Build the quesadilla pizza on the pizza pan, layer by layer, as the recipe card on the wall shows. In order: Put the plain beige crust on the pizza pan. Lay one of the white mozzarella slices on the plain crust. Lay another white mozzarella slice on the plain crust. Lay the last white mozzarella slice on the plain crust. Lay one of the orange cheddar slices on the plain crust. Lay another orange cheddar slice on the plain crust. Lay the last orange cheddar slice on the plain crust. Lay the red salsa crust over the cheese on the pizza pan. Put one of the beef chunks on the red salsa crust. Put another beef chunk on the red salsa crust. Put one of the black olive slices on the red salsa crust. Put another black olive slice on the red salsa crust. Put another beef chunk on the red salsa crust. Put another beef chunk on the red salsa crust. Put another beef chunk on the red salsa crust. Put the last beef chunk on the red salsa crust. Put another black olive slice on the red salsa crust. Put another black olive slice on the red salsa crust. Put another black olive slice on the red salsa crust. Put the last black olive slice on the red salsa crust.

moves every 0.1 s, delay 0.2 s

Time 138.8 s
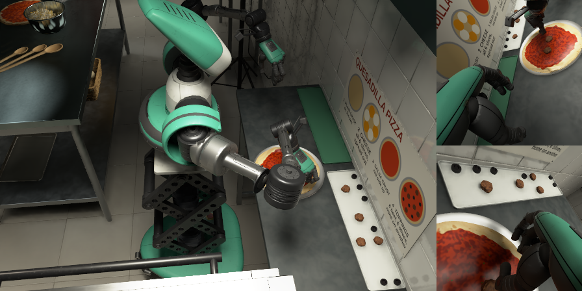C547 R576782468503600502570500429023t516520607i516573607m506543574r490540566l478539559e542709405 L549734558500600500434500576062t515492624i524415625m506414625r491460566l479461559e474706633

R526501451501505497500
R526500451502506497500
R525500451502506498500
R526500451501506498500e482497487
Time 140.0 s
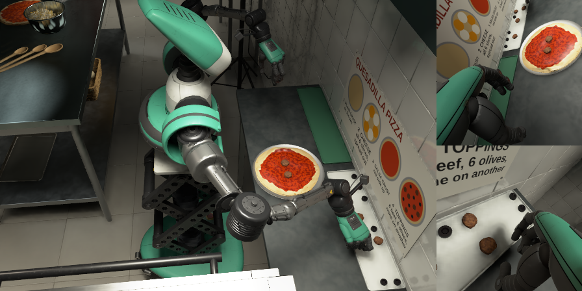C547 R609783405511599506551500414023t516520607i516573607m506543574r490540566l478539559e518711385 L548734558500600500434500576062t515492624i524415625m506414625r491460566l479461559e474707633

R523502455501505498500
R522503461501505498500
R516508473
R509512485500501499500
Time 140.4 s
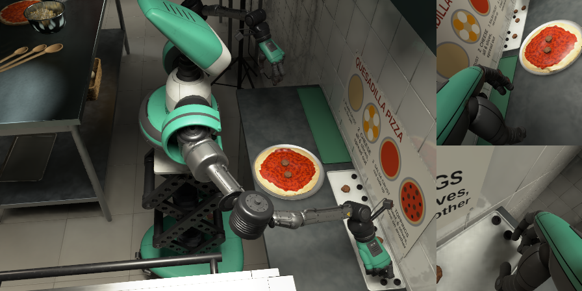C547 R619784384514599507544500410023t516520607i516573607m506543574r490540566l478539559e521711387 L548734558500600500434500576062t515492624i524415625m506414625r491460566l479461559e474706633

R504509495
hold
hold
hold
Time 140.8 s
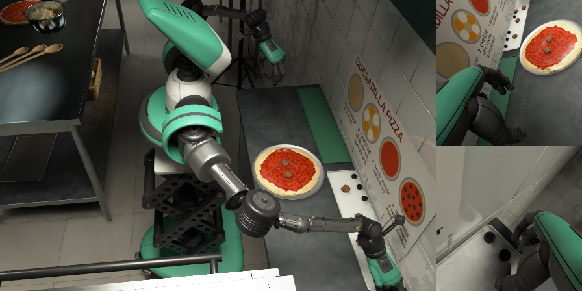C547 R624788376515599507542500409023t516520607i516573607m506543574r490540566l478539559e525713389 L549734558500600500434500576062t515492624i524415625m506414625r491460566l479461559e474706633

Rt500503500i500498500
Rt501509500i501492501
Rt501512500i501488501
Ri502488500
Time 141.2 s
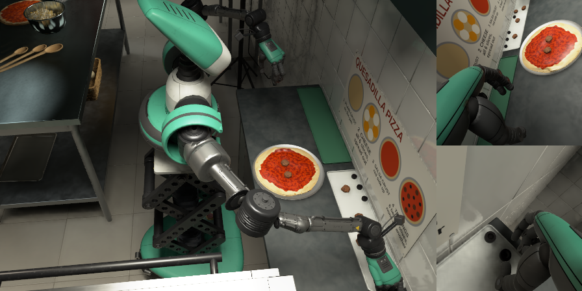C547 R624788376516599507542500409021t516522607i517572607m506543574r490540566l478539559e525713389 L549734558500600500434500576062t515492624i524415625m506414625r491460566l479461559e474706633

Ri501494500
Rt500503500i500497500
Rt500495499i500497499
Rt500501497i501491496m500500498r500500498l501501499
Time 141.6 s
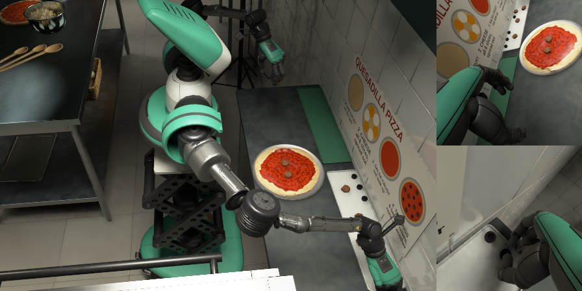C547 R624788376516599507542500409004t517533607i518560608m506543574r490540566l478539559e525713389 L549734558500600500434500576062t515492624i524415625m506414625r491460566l479461559e474706633

Rt500501500i500499500m500501500r500500501l500500501
Rm500500501r500500501l500500501
Rt500500501i499502500m500500501r500500501l500500501
R499502500t500501500i500502500
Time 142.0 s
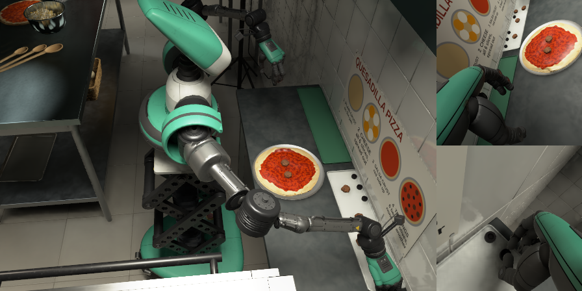C547 R624788376516599507542500409001t517533606i519556607m506544573r490540566l479539559e525713389 L549734558500600500434500576062t515492624i524415625m506414625r491460566l479461559e474706633

R499505500
R499506500
R500505500
R500505500
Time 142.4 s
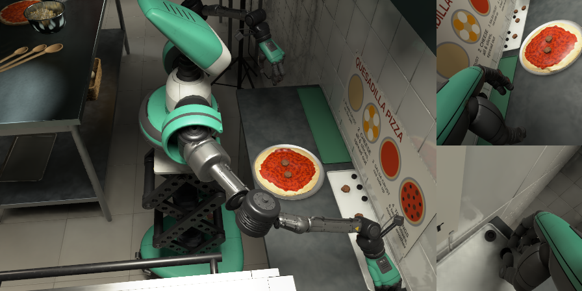C547 R624789376516599507542500409002t517534606i519559607m506543574r490540566l478539560e525713389 L549734558500600500434500576062t515492624i524415625m506414625r491460566l479461559e474706633

R500505500
R500505500
R500505500
R500499500
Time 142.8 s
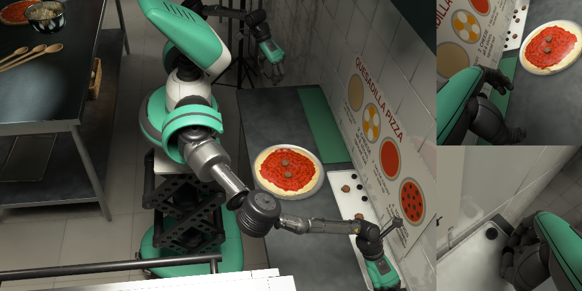C547 R624792376516598507542500409001t517535606i519559607m506543574r490540566l478539560e525714390 L549734558500600500434500576062t515492624i524415625m506414625r491460566l479461559e474706633

Rt500500501
hold
hold
hold
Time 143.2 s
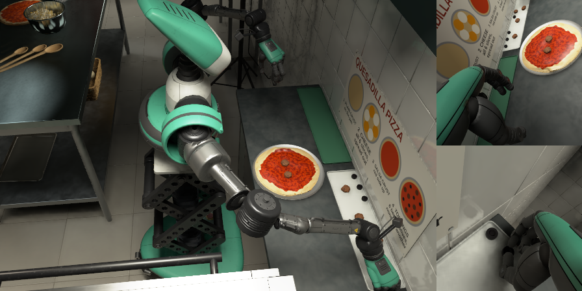C547 R624791376516599507542500409001t517535606i519559607m506543574r490540566l478539560e525714390 L548734558500600500434500576062t515492624i524415625m506414625r491460566l479461559e474706633

hold
hold
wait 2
R496500508
R493500515
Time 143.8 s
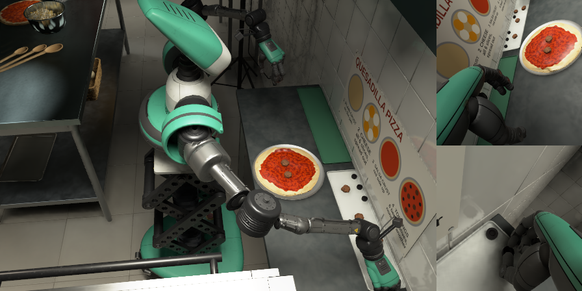C547 R624791376516599507542500409001t517535607i519559607m506543574r490540566l478539560e525714390 L548734558500600500434500576062t515492624i524415625m506414625r491460566l479461559e474706633

R493500517
R493500515
R496501510
hold
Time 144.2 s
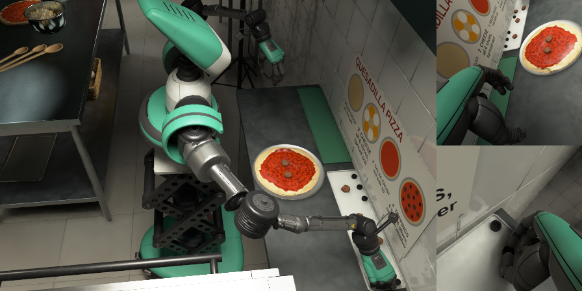C547 R621791381516598507542500409001t517535607i518559608m506543574r490540566l478539560e524714389 L548734558500600500434500576062t515492624i524415625m506414625r491460566l479461559e474706633

R500500501i499499501
hold
Rt500497500i499503501
R500499500t500491501i498510500
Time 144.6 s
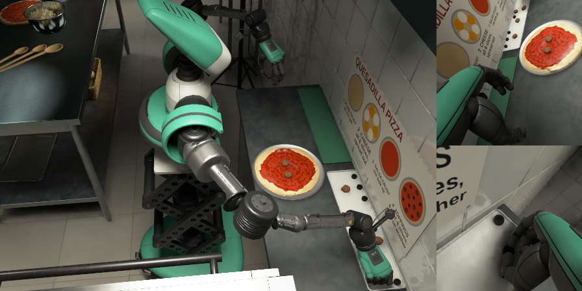C547 R620791384516598507542500409001t517535607i518559608m506543574r490540566l478539560e523714388 L548734558500600500434500576062t515492624i524415625m506414625r491460566l479461559e474706633

R500498500t500490500i498513499
R500497500i498512499
R500496500i499504499
R500496500i500498500
